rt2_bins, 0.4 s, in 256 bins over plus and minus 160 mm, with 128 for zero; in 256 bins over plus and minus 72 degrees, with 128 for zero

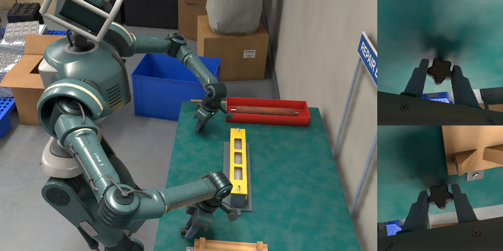R 387 -295 830, -38 -1 -92, 5 -100 -1, 35. L 386 247 825, -29 18 -94, -51 -86 0, 35. Base. Camera 450 -1125 1827, -7 81 -59, 100 8 0

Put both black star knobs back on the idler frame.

0 135 136 147 134 104 137 255 137 129 141 114 104 130 198 128 128 128
